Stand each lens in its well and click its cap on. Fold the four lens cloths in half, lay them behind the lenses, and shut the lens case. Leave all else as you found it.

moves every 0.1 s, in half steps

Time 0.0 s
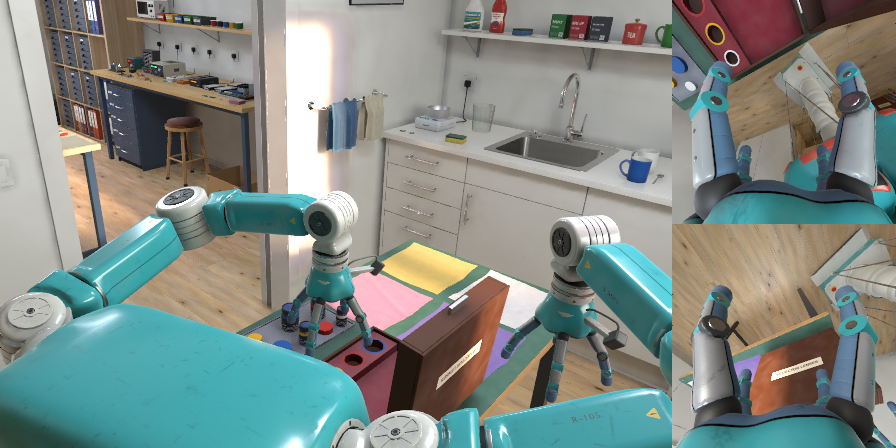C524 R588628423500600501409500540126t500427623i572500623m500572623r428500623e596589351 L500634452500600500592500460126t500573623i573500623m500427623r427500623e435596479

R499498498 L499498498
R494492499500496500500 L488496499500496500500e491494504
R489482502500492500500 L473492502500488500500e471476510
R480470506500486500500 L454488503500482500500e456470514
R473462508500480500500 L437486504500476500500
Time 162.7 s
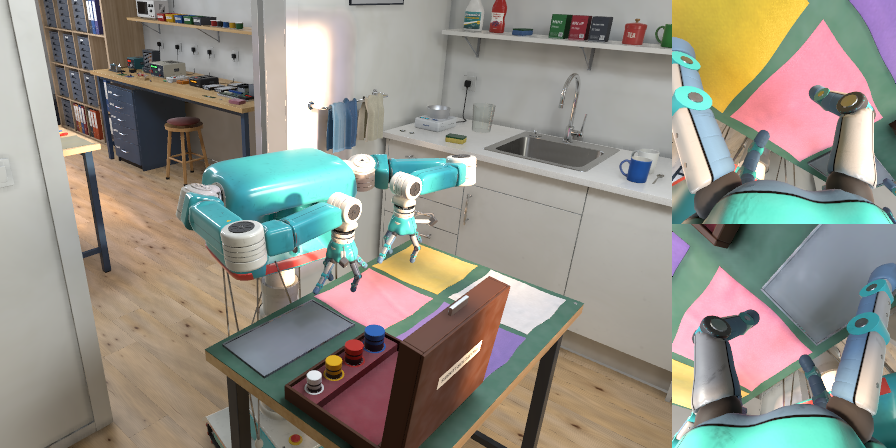C524 R509679569500600500427500568064t500458623i594500610m500535623r403500608e453630522 L553679610500600499573500432063t500542624i596500609m500466624r404500609e602630663

R508522518t500504499m500491498r501500501 L499522514t500498499m500504499
R508522516t500501500m500498500 L499522512t500491497i498500502m500516495r502500502
R509522514t500502499m500497499 L500522510t500495500i501500500m500501500r499500500
R507524512t500512498i500500499m500487496r502500501 L498522510t500491499i499500501m500509498r501500501
R507526512t500505500i502500498m500501500r500500499 L496526509t500499501i501500499m500493502r499500499
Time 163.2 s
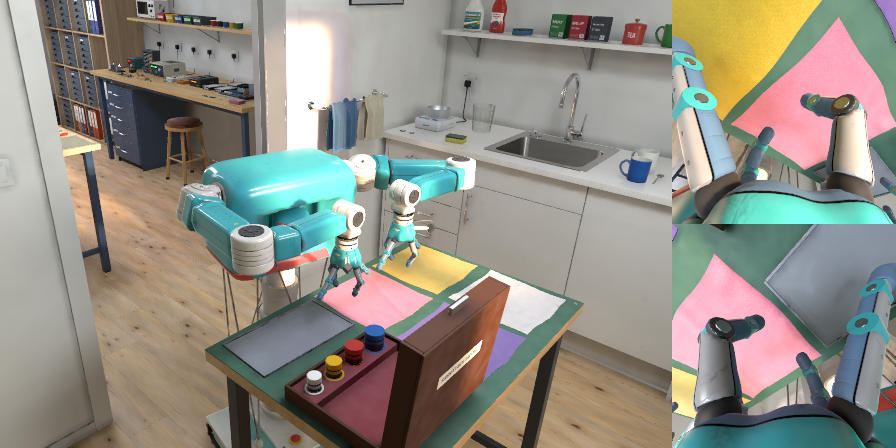C524 R512686573500600500427500569048t500466622i594500610m500528622r405500609e457634524 L552686613500600500573500432044t500532623i596500609m500474622r404500609e602633666

R507526512t500501500i502500498m500499500r499500499 L496528507e501560504
R505528512t500498501m500508502 L496528507t500502501e492610500
R506530510i503500497 L498530508i503500497r497500497e483622502
R506530508 L497530505500500500500e481596504
R505526505 L495526505e485562505
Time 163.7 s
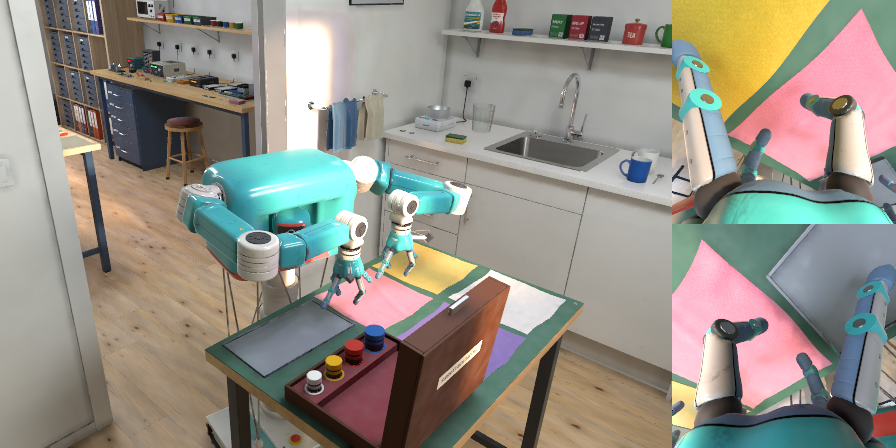C524 R514694575500600500428500569049t500469623i593500611m500531623r403500608e460639526 L552694615500600500573500431050t500532623i594500610m500469623r406500610e600657667

R503518503 L497518503e491534504
R500508502 Le495516503
L498500501
hold
hold
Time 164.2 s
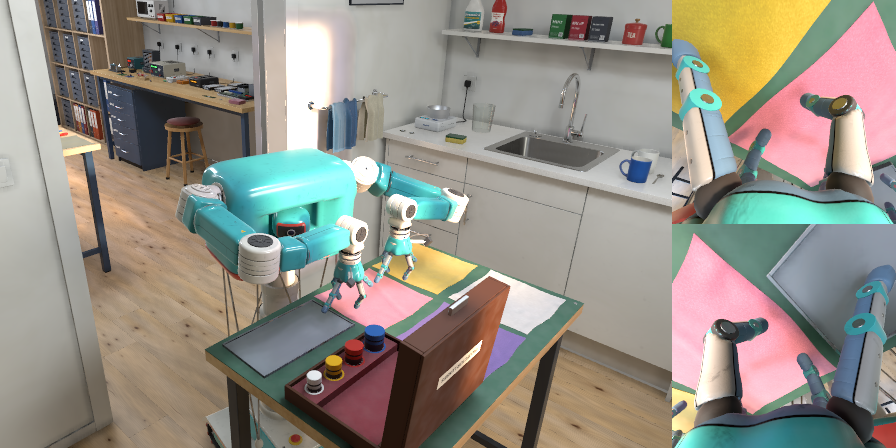C524 R514697575500600500427500569049t500469623i593500611m500532623r404500608e460641527 L551697615500600500573500431050t500532623i594500610m500469623r406500610e599661667

L500498500
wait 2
R500502502 L500502502e501494502
R500508502 L500506502e503492505
R500512502 L500510502e501490502
R500514502 L500514500e503492505
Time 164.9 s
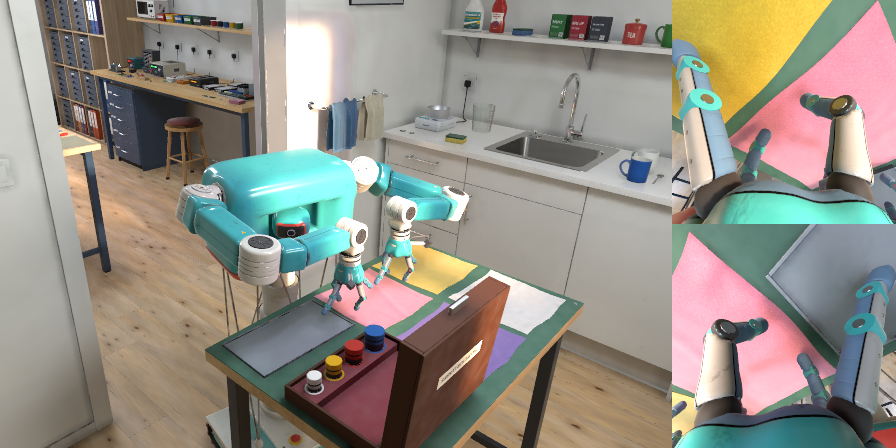C524 R514699575500600499427500569049t500469623i593500611m500532623r404500608e460642527 L552699615500600500573500431050t500532623i594500610m500469623r406500610e599660668

R500516502 L500516502e501500506
R500516502 L498516501
R498512500 L498512501
R498506500 L500508500
hold
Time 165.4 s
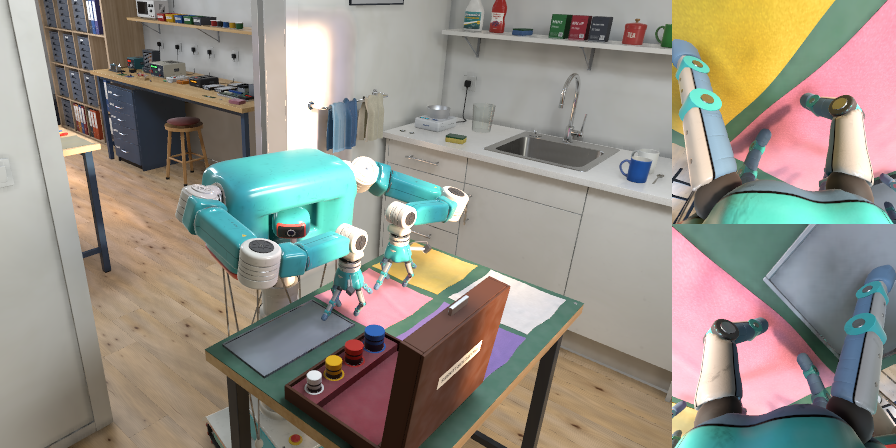C524 R514703575500600500427500569049t500469623i593500611m500532623r404500608e460644527 L552703615500600500573500431050t500532623i594500610m500469623r406500610e599661669

R500500502
R500498502
hold
hold
R500500502 L498500501
R500502502 L498502501
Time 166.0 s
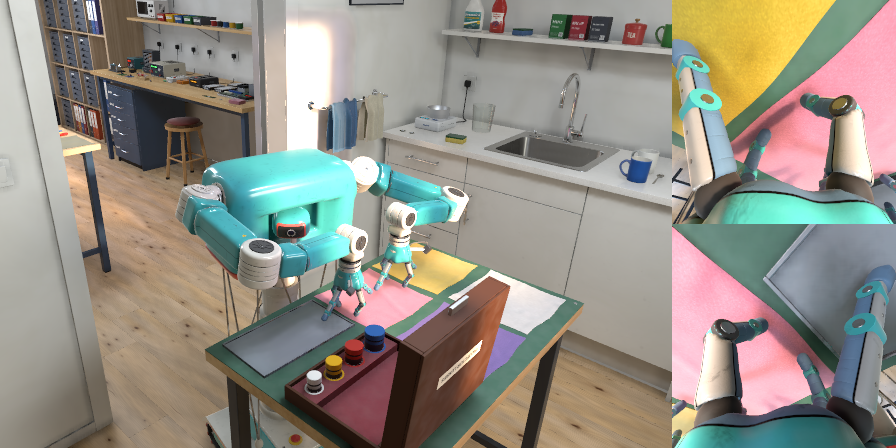C524 R514704575500600500427500569049t500469623i593500611m500532623r404500608e460644527 L552704615500600500573500431050t500532623i594500610m500469623r406500610e599661669

R498504501 L500504502
R498504500 L500504500
R500504500 L500502500
R500504500 L498502501
L500504502
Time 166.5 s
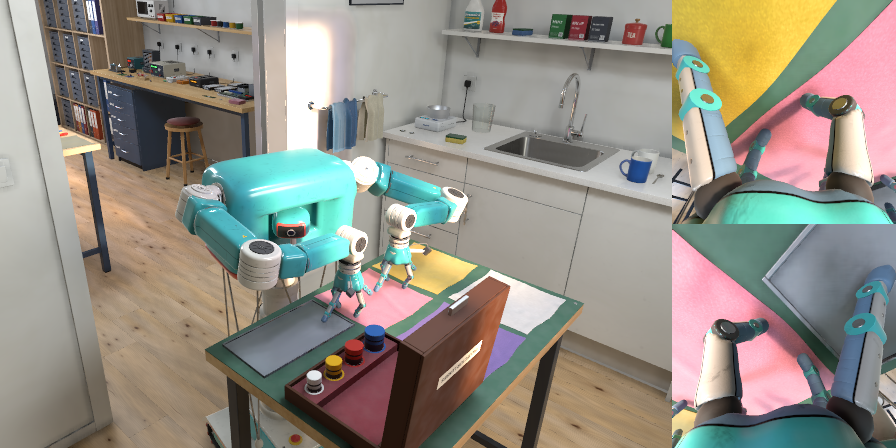C524 R514704575500600500428500569049t500469623i593500611m500532623r404500608e460645527 L552705615500600500573500431050t500532623i594500610m500469623r406500610e598662669

Rt500499501m500500501 L500506500m500499500
Lt500499500
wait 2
R500506500
Rt500504500m500496500 L498504501t500496500i502500498m500503501r498500498
R500504500t500505500m500495500
Lt500495500m500504500
R498504501t500501500m500499500 Lt500500499m500505500
R498504501t500512496i502500498m500484495r502500502 L498504501
Rt500522490i499500500m500470486r505500504 L498502501t500494498m500506498
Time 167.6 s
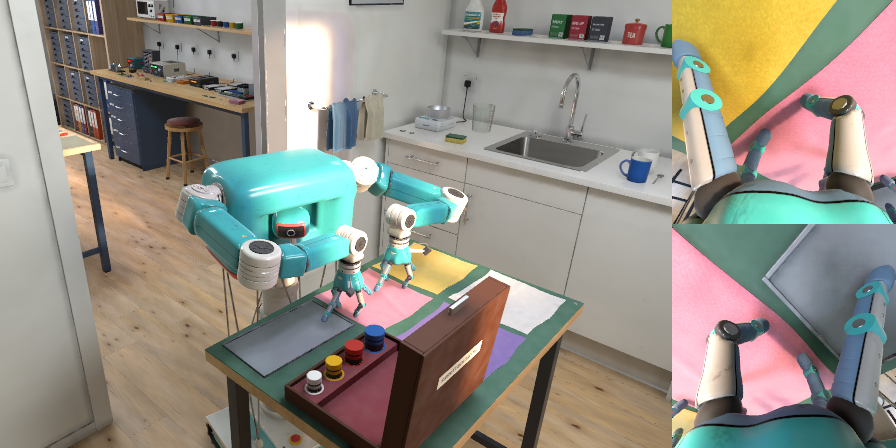C524 R514704575500600499428501569046t500471623i593500611m500530623r404500608e460645527 L551705615500600500573500431049t500532623i594500611m500469623r406500611e598662669

Rt500529485i497500502m500463478 L500502500t500483495i500500499m500521492r500500499
Rt500521488i496500503m500472483r505500504 Lt500474489i498500502m500532483r502500502
Rt500511495i497500502m500486493r505500504 Lt500475488i495500504m500532481r505500504
Rt500488510i509500493m500515514r495500496 Lt500483491i495500504m500522487r505500504
Rt500490509m500514512 L500496500t500491497i495500504m500510497r505500504
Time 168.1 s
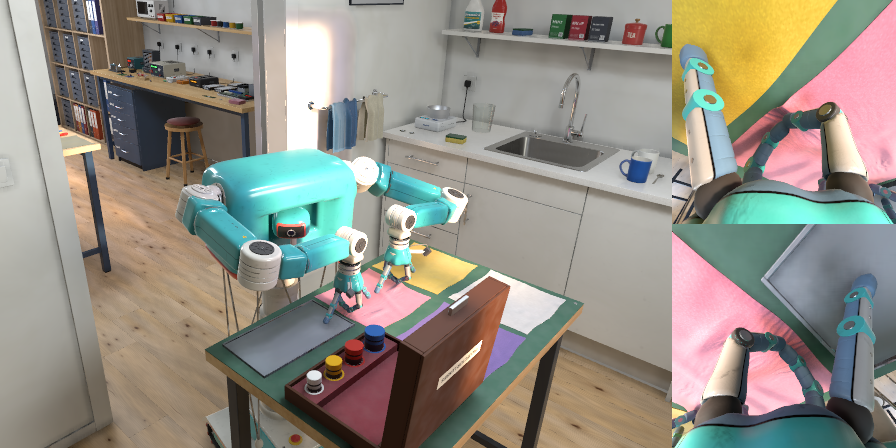C524 R514705575500600500427500569000t500492617i586500617m500503613r409500613e460645527 L552705615500600500573500431000t500507614i589500614m500498610r411500614e598662669

Rt500498506m500511510 Lt500492498m500509498r504500503
Rt500506503m500502504 Lt500490496i497500502m500511495r503500502
Rt500510502 Lt500487493m500514492
Rt500505501m500497501 Lt500485492i498500501m500515490r502500501
Rm500495500 Lt500501506i511500491m500489510r489500491
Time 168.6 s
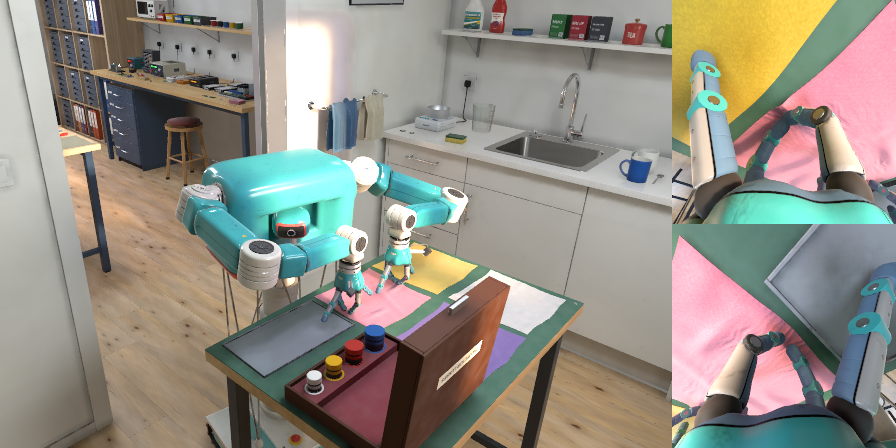C524 R515704575501600499428501569006t500493624i595500610m500512623r404500609e460644527 L552705615500600500573500431000t500507618i585500618m500499614r415500618e598662669

Rm500494500 Lt500498505m500491509
Rm500494500 Lt500495503
Rm500494499 Lt500493501m500499503
R498502501t500505498m500494497 L497496503t500496500m500503501
R500496502t500515491i499500501m500480487r502500502 L497490503t500499499m500505500
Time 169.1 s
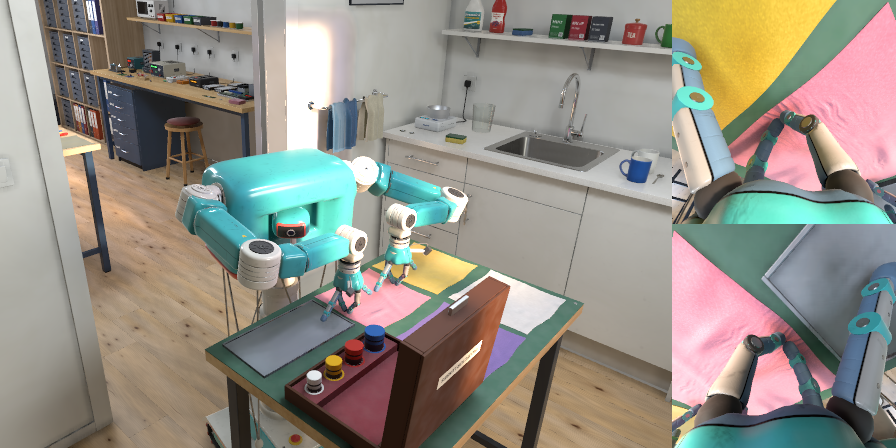C524 R514704576500600500427500569001t500493624i595500610m500507624r404500608e460645527 L552705615500600499573499431000t500503624i596500609m500491623r404500609e599662669

R501488504t500523483i496500503m500470475r505500504 L498484501t500500499m500506499
R501482504t500525480i494500505m500468470r506500505 L498480501m500508501
R499486504i494500505r506500505 L497484503m500508501
R500492502i495500504r505500504 Lm500509499
Rt500523481i495500504r505500504 Lt500494496i499500501m500510492r501500501
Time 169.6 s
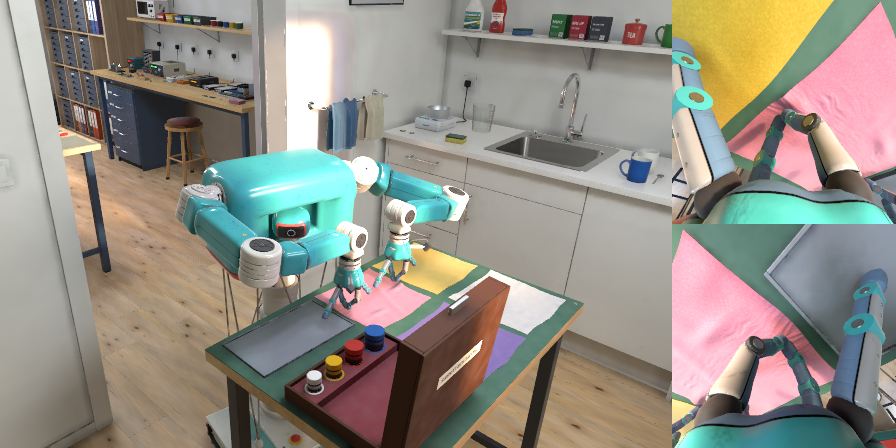C524 R514702576500600500428500569000t500497622i589500615m500504622r410500614e460643527 L551701615500600500573500431000t500505624i596500609m500495627r404500609e599660668

Rm500469471r505500503 Lt500492495i498500502m500512490r502500502
Ri497500502 Lt500486492i496500504m500518485r504500503
Rt500521483m500471473 L500498500t500485490i496500504m500522482r504500503
Rt500503495i502500498m500490490r497500498 Lt500503499i498500502m500504494r502500501
Rt500474503i508500494m500524503r491500494 Lt500532504i502500498m500471502r498500498
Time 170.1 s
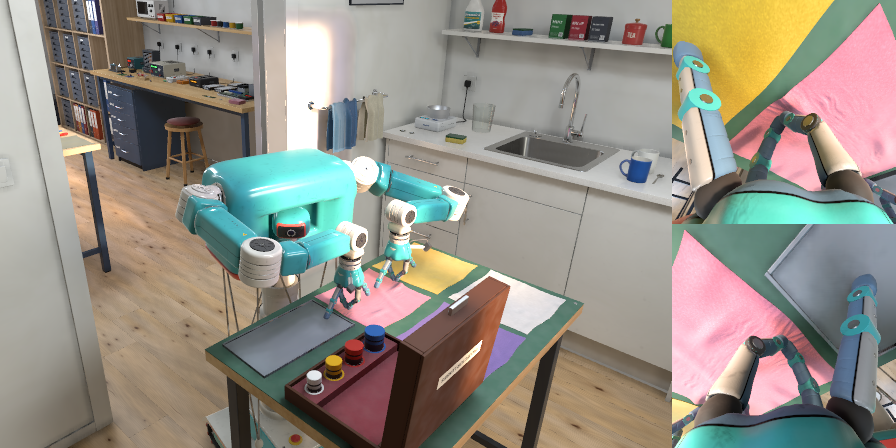C524 R514702576500600500427500569000t500496622i585500617m500503621r415500617e461643527 L551701615500600500573500431000t500503622i592500612m500495624r408500612e599660668

Rt500451502i510500492m500553503r489500492 Lt500553501i504500496m500452500r496500497
Rt500449502m500551505 Lt500546500i503500497m500454502r496500497
Rt500466498i506500495m500539499 Lt500528497i503500497m500465498
Rm500518497r498500498 Lt500511497m500483497
Rt500496499 Lt500504499
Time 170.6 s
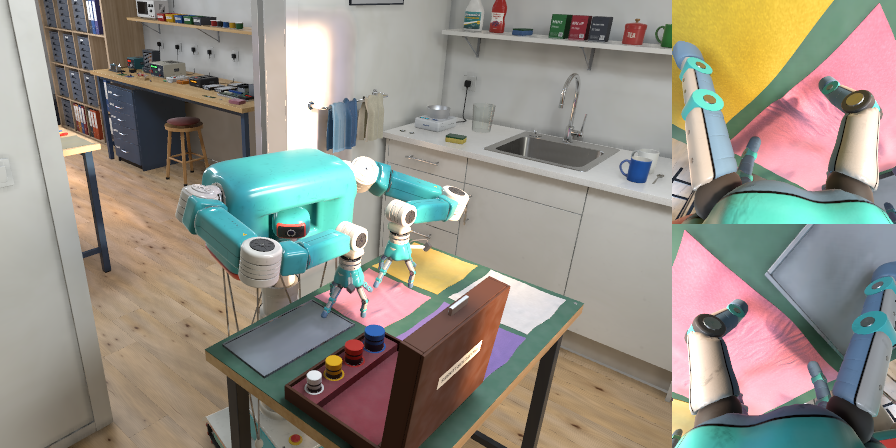C524 R514702576500600500427500569099t500443623i596500609m500555624r404500609e461643527 L551701615500600500573500431097t500556624i593500611m500446625r404500609e599660668

hold
Rm500501500r498500498 Lm500499499
Rt500501500
hold
Rt500501500m500499500
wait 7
R500500500 L500500502
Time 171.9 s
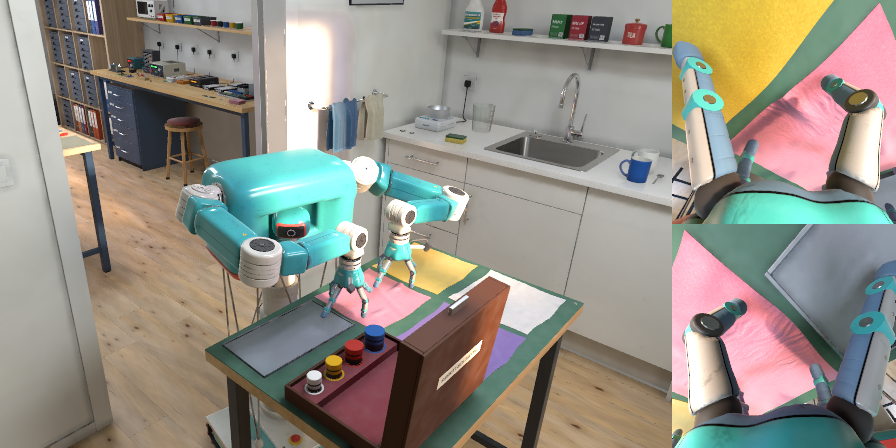C524 R514702576500600500427500569101t500443623i597500608m500557623r405500610e461643527 L551701615500600500573500431101t500557623i593500612m500443623r404500609e599660668

R500510502 L500510502
R498518501502500500500 L500518502
R498516501 L498516501
R500508500500500500500 L498508500
Rt500501500m500498500r498500498 L500504500
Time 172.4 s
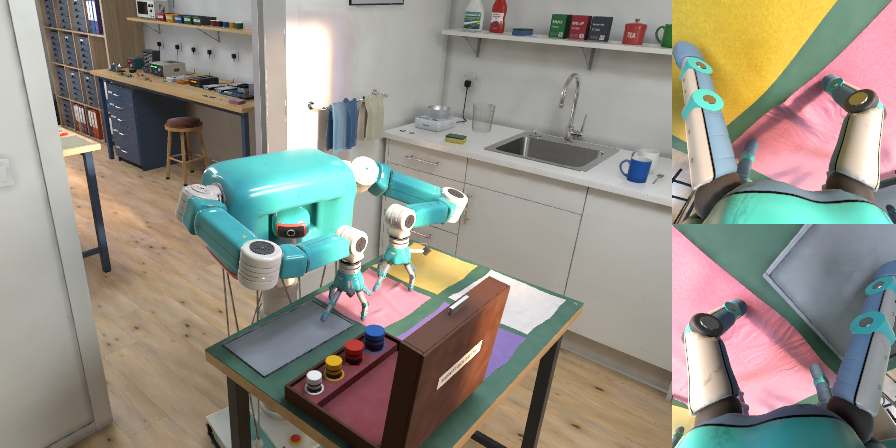C524 R514705576500600500427500569101t500443623i597500608m500557623r405500610e460645527 L551705615500600500573500431101t500557623i593500612m500443623r404500609e598662669

Rt500505501i498500502m500492501r500500499 L500504500t500499500
Rt500506501i495500504m500490501r503500502
Ri494500505r504500503 Lm500501501
R498504501i495500504m500492501
Rt500504500i495500504m500493500
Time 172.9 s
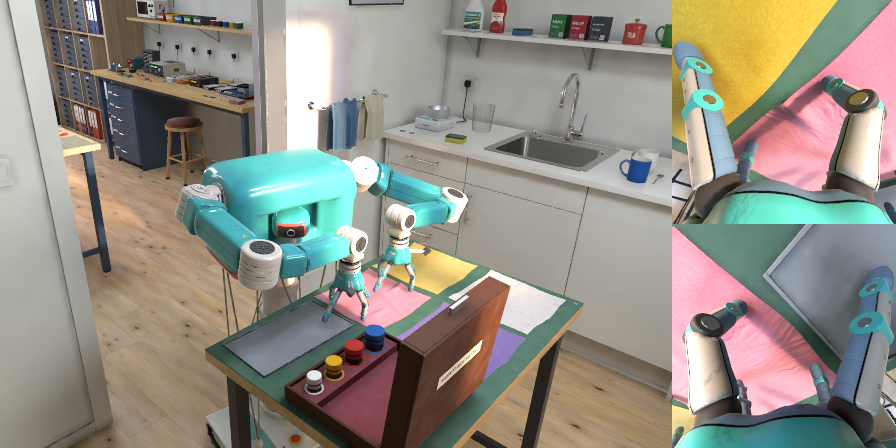C524 R514705576500600500427500569100t500443623i592500613m500557623r412500616e460645527 L551705615500600500573500431101t500557623i593500612m500442623r404500609e598662669

Rt500503500m500495500r497500498 Lm500502501
R500504500i498500501m500496500r495500497
Ri501500499r495500496
Rr495500496
Rt500504501i503500498m500494501 Lt500495500m500506500
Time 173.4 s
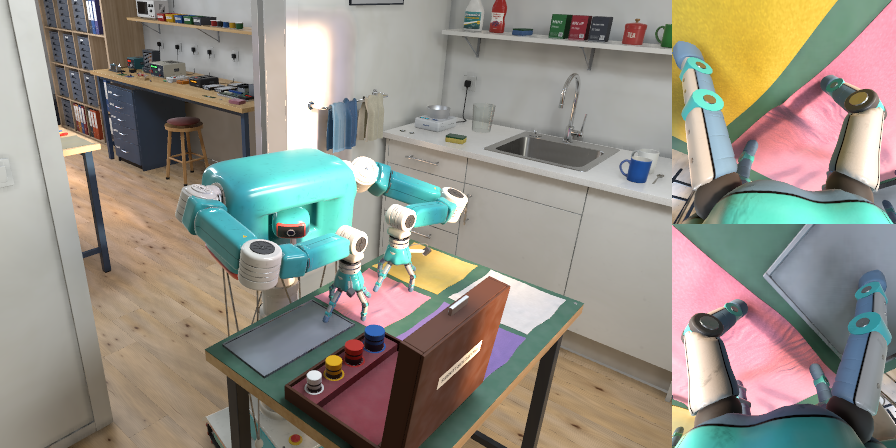C524 R514705576500600500427500569099t500444623i589500614m500557623r410500614e460645527 L551705615500600500573500431101t500557623i593500612m500442623r404500609e598662669

Rt500508501i500500499m500488501r497500498 Lt500488500m500513500
Rt500510501i495500503m500485501r502500501 L498502501
Rt500511500r505500503 Lt500499501m500503501
Ri494500504m500486500r505500504 Lt500497501i502500498m500508501r501500501
R498504501t500509500i494500503m500487500r506500504 Lt500493500i499500500m500513500r505500504
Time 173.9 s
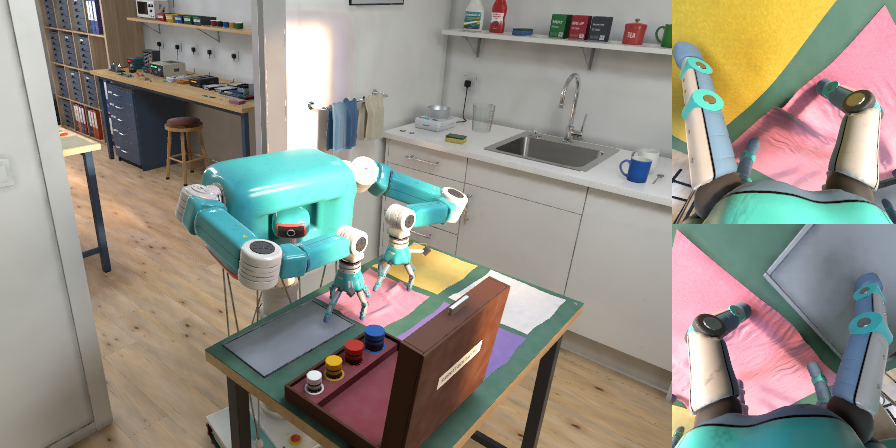C524 R514704576500600500427500569089t500449623i585500616m500551623r412500615e460645527 L551705615500600500573500431091t500552623i593500612m500447623r404500609e598662669

Rt500508500i494500503r506500504 L500504500t500492500i497500503m500514500
Rt500509500i495500503m500488500 Lt500491500i496500503m500514500r505500504
Rt500509499i497500502m500488499r504500502 Lt500491500i496500503m500514500r505500504
Rt500509499i497500502m500488499r504500502 Lm500514499r505500504
R500502500t500509499i496500502m500487498 L500502502t500492499i496500503r506500504
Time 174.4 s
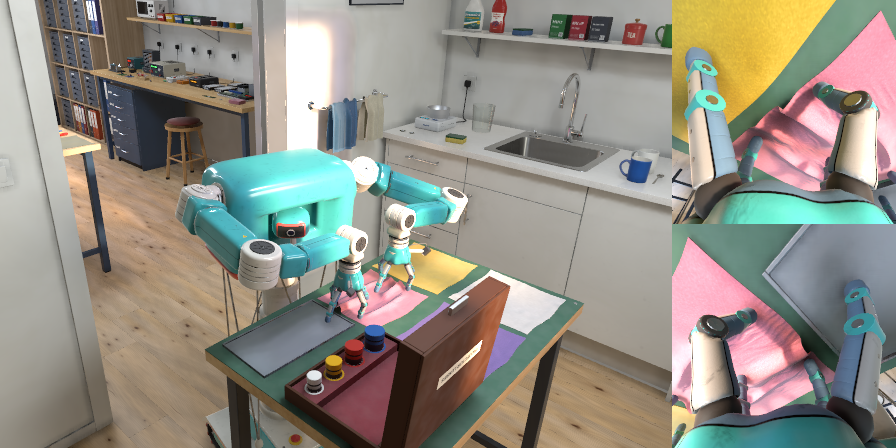C524 R514704576500600500427500569077t500454623i579500620m500545623r418500619e460645527 L551705615500600500573500431083t500548623i588500616m500452623r410500614e598662669

R500502500t500510499m500487498r504500502 Lt500491499i498500501m500513499r506500504
Rt500510499m500488498 L500502502t500489499m500512499r506500504
R498504501t500511499m500491499r503500501 L500502502t500489499m500511499r506500503
Rm500495500r502500501 Lt500490499i501500499m500511499r506500503
Rt500506500i501500500m500498501r500500499 Lt500491499m500509499
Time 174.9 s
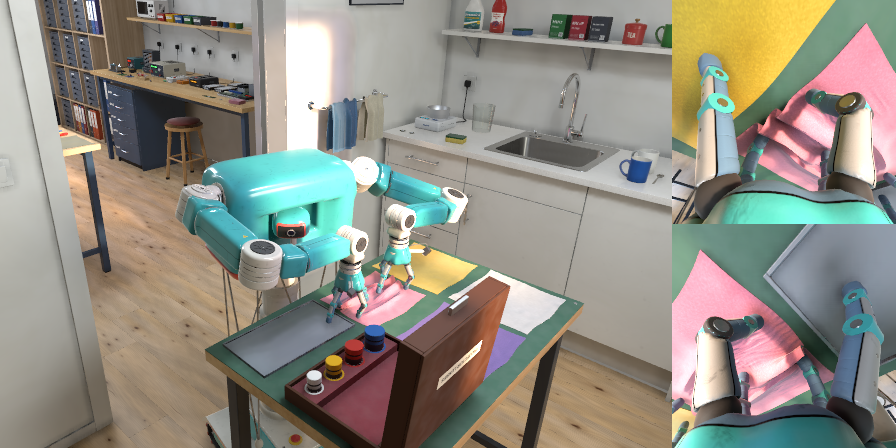C524 R515705576500600500428501569052t500464622i577500621m500529621r423500621e460645527 L551705615500600499573499431058t500538622i581500620m500467622r420500620e598662669

Ri503500499m500501501r496500498 Li504500497m500505500r503500502
Ri506500497r493500496 Lt500495500i506500496m500502500r499500500
Rt500504500i508500496m500502501r491500495 Li508500495m500500501r496500498
Rt500503500i508500495m500503501r491500495 Lt500497500i509500494m500498501r493500496
Ri507500495r492500495 Li508500494r492500495
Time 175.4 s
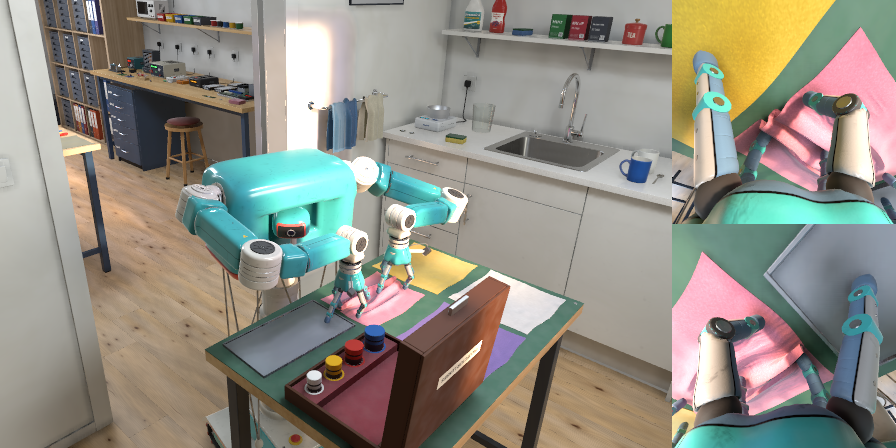C524 R515705576501600499428501569052t500464623i586500617m500529622r415500617e460645527 L552705615501600499573499431051t500535623i586500617m500471622r419500619e598662669

Ri507500494m500503501r494500496 Li507500495r492500495
Ri505500496r495500497 Lt500498500i503500497r493500495
Rt500500501m500506501r496500497 Lt500500501i504500497m500495501
Rt500492501m500514502r496500497 Lt500508501m500487502r495500496
Rt500485501i509500492m500521502r496500497 Lt500516501i504500497m500478502r494500495
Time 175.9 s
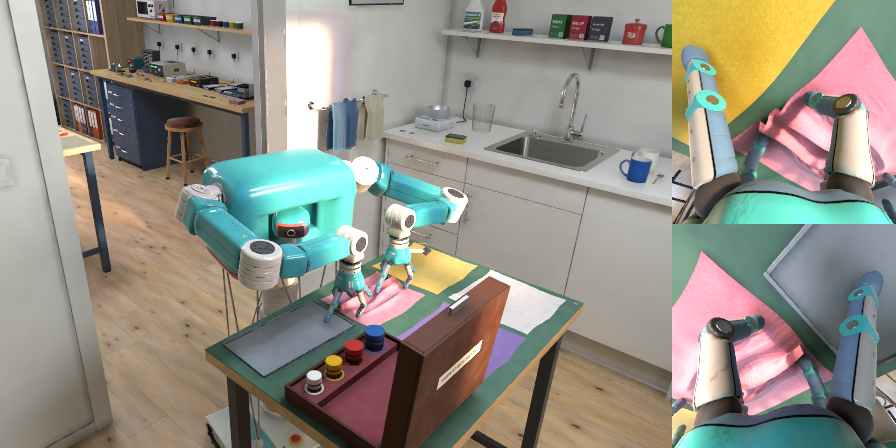C524 R515704576501600500427501569056t500463623i588500615m500532622r408500612e460645527 L551705615501600499573499431054t500536623i590500614m500469622r409500613e598662669

Rt500483500m500521501r496500497 Lt500518500i503500497m500478501r494500495
Rt500482500m500523500 Lt500518499i503500497m500476500r496500497
Rt500484499i506500495m500523499 Lt500514499i503500497m500476499
Rt500487499i503500497m500523499 Lt500510499m500475499
Rt500490499i503500497m500520498 Li504500497m500477498
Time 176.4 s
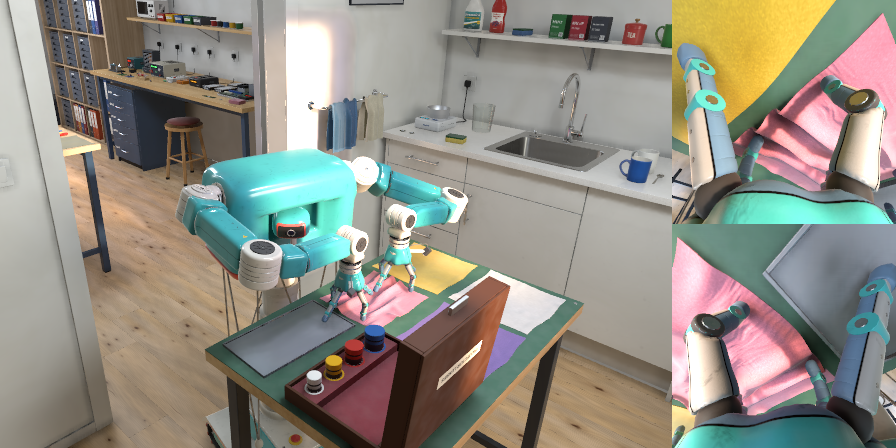C524 R515705576500600500427500569092t500444623i595500610m500550623r404500609e460645527 L552705615500600500573500431093t500558623i591500613m500451623r403500608e598662669

Rt500494499m500517498 Lt500502500m500480498
Rt500497499m500514498 Lt500499500
Rt500499500m500501500 Lt500497500i503500497
Rt500508501i500500501m500493502 L500502502t500490501m500508502
Rt500513501i497500503m500485502r502500502 Lt500485501i499500500m500519503r503500502
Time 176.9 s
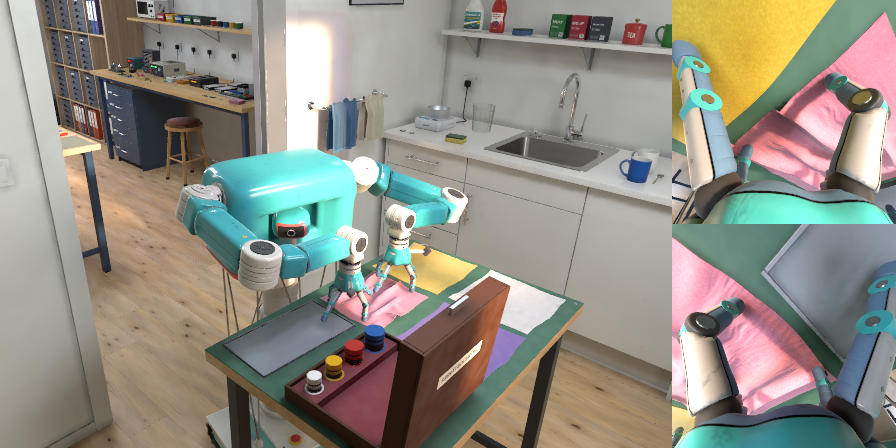C524 R514705576500600500427500569108t500441622i597500608m500562622r404500609e460645527 L552705615501600499573499431114t500560622i593500611m500433621r404500608e598662669

Rt500516501i495500504m500482502r505500504 Lt500483501i497500502m500522503r506500505
Ri493500506r505500505 Li496500503m500520502
Ri493500505r505500504 L500506502i496500503r505500504
Ri495500504r505500504 Li498500502r505500504
Rr506500505 Li499500501r505500504
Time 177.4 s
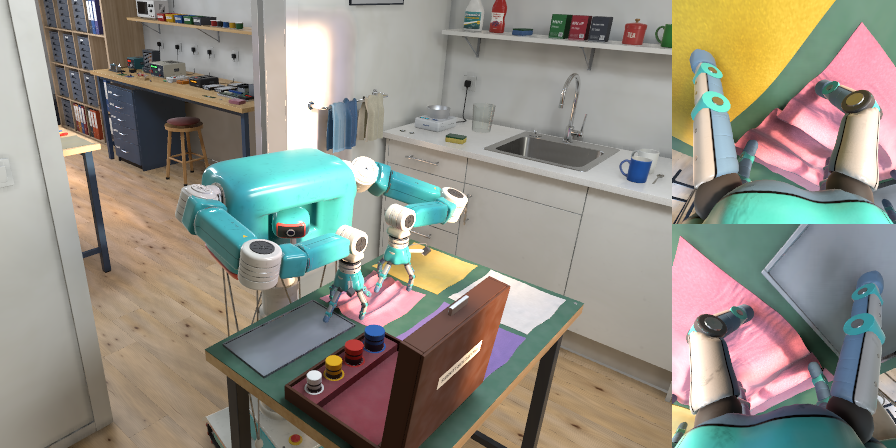C524 R514704576500600500427500569089t500451623i587500616m500554624r411500615e460645527 L551705615500600499573499431094t500550623i585500617m500443623r411500614e598662669

Rt500507500i496500503r504500503 Lr506500504
R498498500t500506500i498500501m500491500 L500498502m500514501
R498490500t500504500i500500499m500493500 L500486502502500500500t500492500r503500502
R500480500t500503500i503500498r498500499 L502474500r503500502
R500474502t500504500i506500496m500497500r496500497 L500468500t500509500i508500494m500493499r490500493
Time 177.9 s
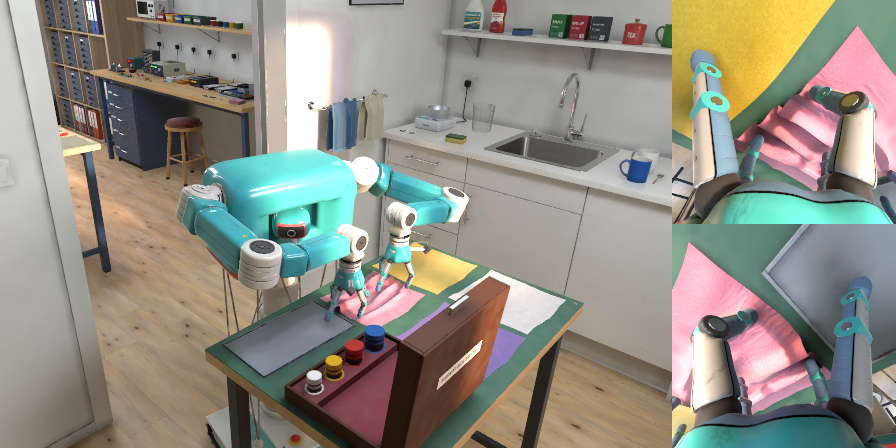C524 R514703576500600500427500569078t500456623i583500619m500547624r414500617e460644527 L551702615500600500573500431074t500543623i585500617m500455624r416500618e599661668

R500480502t500491500i513500490m500507500r491500493 L500474502
Ri510500492r491500493
Lr495500496
Li504500497r496500496
Rt500507500i504500497m500496500r497500497 Lt500493500i504500497m500506500e496510499
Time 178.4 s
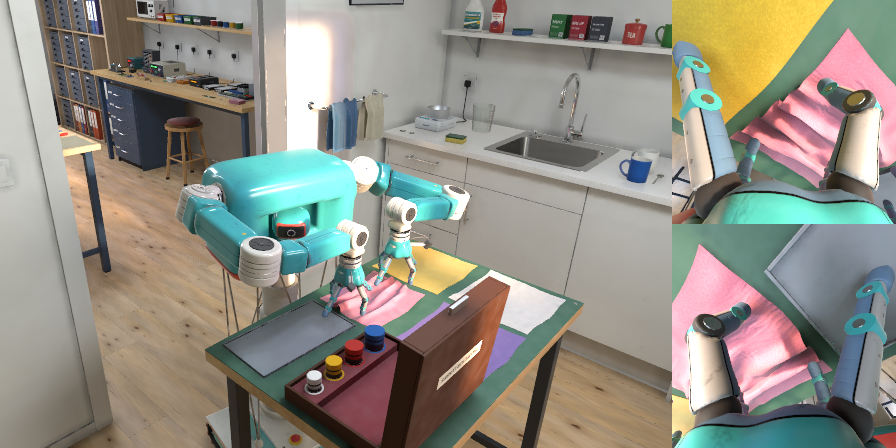C524 R514700576500600500427500569092t500447623i593500612m500553624r406500610e460643527 L551699615500600500573500431093t500553623i593500611m500447623r406500611e599659668

R497496503t500514500m500489500r498500498 L496496501t500486500m500513500e482552496
R494494507 L495494503t500488500e468584495
R494494507t500507500m500489500 Lm500512500e470572495
R494494507t500504500m500489500 L497496503t500495500m500512500e479544495
R494496507t500505500m500495500 Lt500496500m500506500e488520497
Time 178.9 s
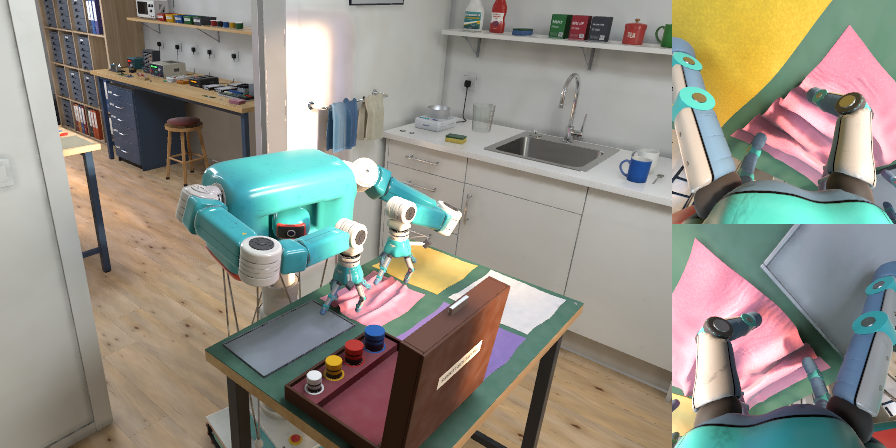C524 R513700577500600500427500569066t500461623i596500609m500540624r406500610e460642527 L551699616500600500573500431065t500540623i596500609m500462623r408500612e593674666

R495496505t500505500m500494500 Lt500495500m500505500
Rt500504499i499500501m500494498r499500499 Lt500495500m500504500
R500498502t500508498i496500503m500488497r501500501 Lt500497500m500501500
Rt500501500i500500499m500499500r497500497 Lt500496499i499500501m500506499r497500497
Ri501500499r497500497 Lt500499500i500500499m500501500r496500497
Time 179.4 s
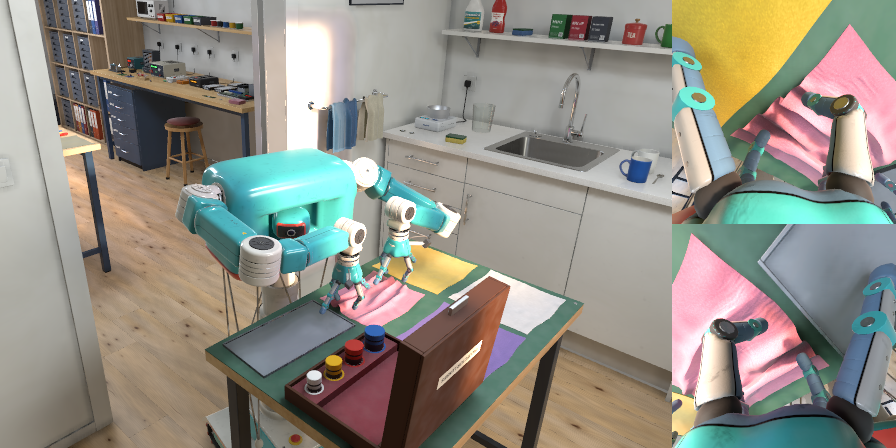C524 R513700578500600500427500569047t500469622i594500611m500530622r406500611e460642527 L551699616500600500573500431053t500534623i596500609m500467623r408500612e593675666

R498498501r497500497 L498500501t500496499i499500501m500505499r497500497
R497508503r497500497 L498508501t500499500i501500500m500501500r496500497
R497520505t500499500m500501500 L497518503t500496499i499500501m500506499r498500498
R497524505 L495522503t500498501i500500499m500501501r497500497
R495522505 L495520503t500498500i499500500m500503500
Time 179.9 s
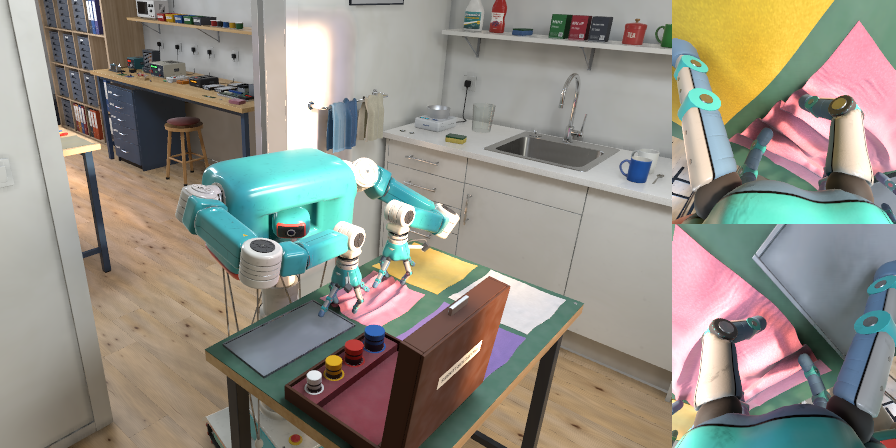C524 R513703578500600500427500569055t500466623i596500608m500534623r406500611e461644528 L550702616500600501573500431044t500529623i594500611m500472622r407500611e592676668

R495514503 L497512503t500494499i499500500m500508498r499500499
R498506501 L500506502t500499500i503500497m500499500r497500497
L500502500i503500497
R498504501 L500502500i504500497
R498502501 L500502502
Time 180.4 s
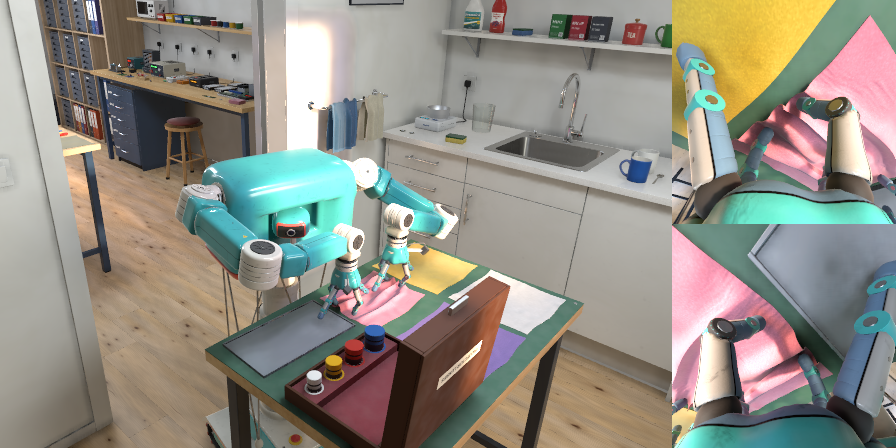C524 R512704579500600500428500569055t500465623i596500608m500533623r406500611e460645528 L550705616500600500573500431041t500527623i591500613m500473622r408500612e592677669

Rm500502501 L500502502t500502501
Li503500497m500499501
Rt500502501 Lt500503501i503500497m500498501
hold
Rt500502500m500503501 Lt500504501
Rt500506499m500496500r498500498 Lt500497501m500503501r496500496
Rt500513499m500488500
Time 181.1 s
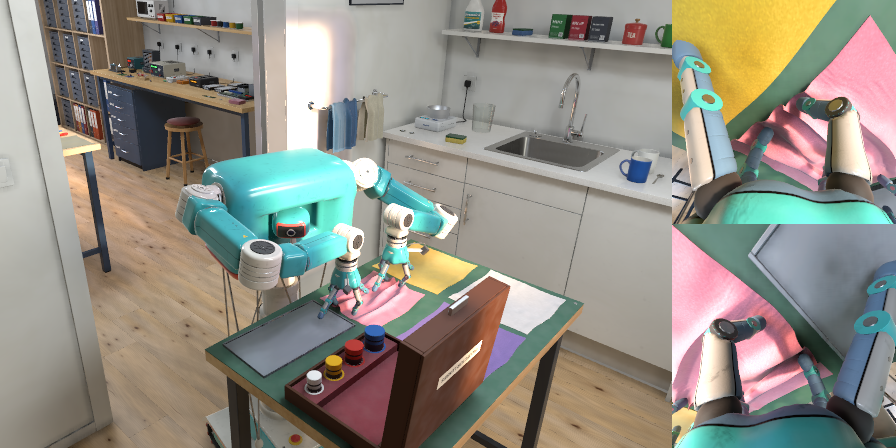C524 R512704579500600500427500569053t500466623i596500608m500533623r406500611e460645528 L550705616500600500573500431040t500527623i594500611m500473623r408500612e592677669

Lt500496500m500504500
Rt500501500m500493500 Lt500494500m500506500
R502502499t500503499i499500501m500491498r498500498 Lt500499500
Rt500507497i495500504m500485495r501500500 Lt500498499m500502499
R503502497t500510497m500484495r503500503 L500504502t500493497i502500498m500509497r497500497
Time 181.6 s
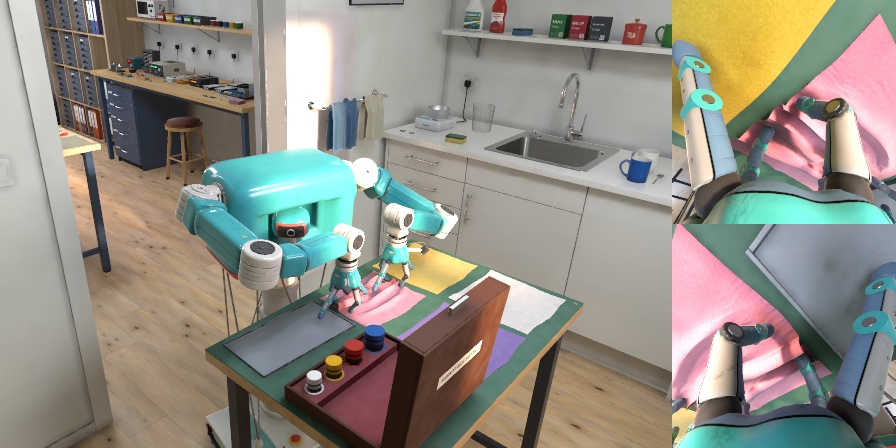C524 R512704579499600500427499569036t500476622i595500609m500525623r408500612e461645528 L550705616500600500573500431039t500526624i594500611m500474624r408500612e592677669

Rt500507498i495500504r505500504 L500502502t500489496i499500501m500513495r499500500
Rt500504499i495500504m500494498r504500503 Lt500489496i496500503m500514495r503500502
R498500501t500504499i495500504m500496499r504500503 Lt500493498i495500504m500509497r504500503
R498502501i494500504m500497499 L498500500t500496499i494500504r505500504
R500504500i494500504m500497500r503500502 L500500500i494500504m500503499r506500504
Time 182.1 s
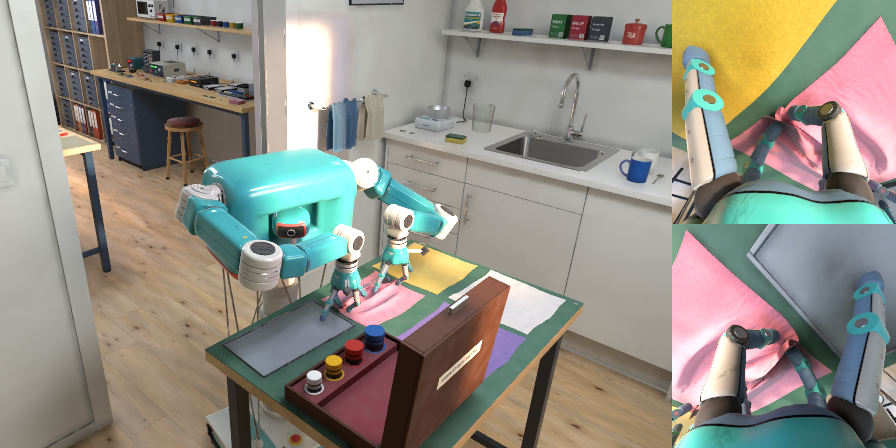C524 R512705579500600500427500569015t500484620i588500615m500513619r413500616e460645528 L550705616500600500573500431014t500515620i589500615m500488619r411500615e591677669

Rt500503500i494500504 L500502502t500498500
Ri494500503 L498502501t500498500i495500503m500502500
R497504503i494500503m500497499 L498504501i495500503m500502500r504500502
Rm500499500r501500501 Lt500498500i495500503r505500503
Rt500500501i495500502m500501501 L497502503i496500502r505500503
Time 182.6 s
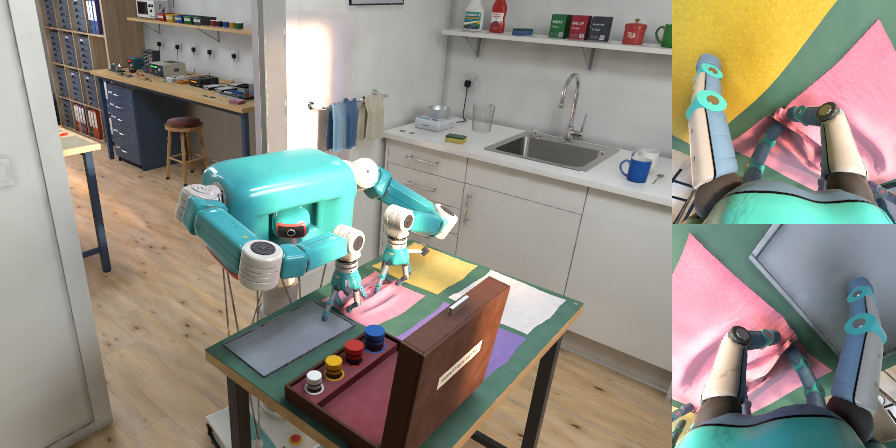C524 R513705578500600500428501569011t500486620i581500619m500511619r416500618e460645528 L550706616500600500573500431010t500513620i581500620m500490619r419500619e591677670

R497502503t500499502i499500501m500503502r498500499 Lt500499501m500500501r504500502
Rt500498502i502500499m500504502r496500497 Lt500500501i499500500m500498501r501500500
Ri505500497m500504502r494500495 Lt500501502m500497502r499500499
Ri507500496r493500495 Li504500498m500496502r496500498
Rt500498502i507500495m500503502r493500495 Lt500502502i506500496m500496502r494500496
R497504503t500497502i506500496r493500495 Li508500495r493500496
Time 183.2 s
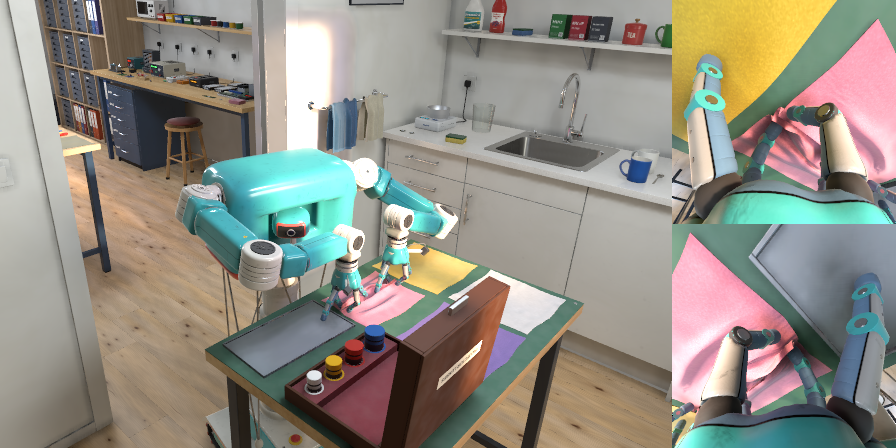C524 R512705578500600500428500569014t500486621i586500616m500513621r412500616e461645528 L550705616501600500573500431012t500513621i581500620m500488620r419500619e591677670

Ri505500496m500504502r495500496 Lt500503502i508500495m500496502r492500495
R497504503t500501500m500499500 Lt500500501m500501500
R497502503t500504498i498500501m500494497r501500500 L498502501t500496499i500500501m500506498r501500500
Rt500505498i495500504m500493497r504500503 Li494500504m500506497r505500503
R497500503r505500504 L497500503t500496498i494500504m500506497
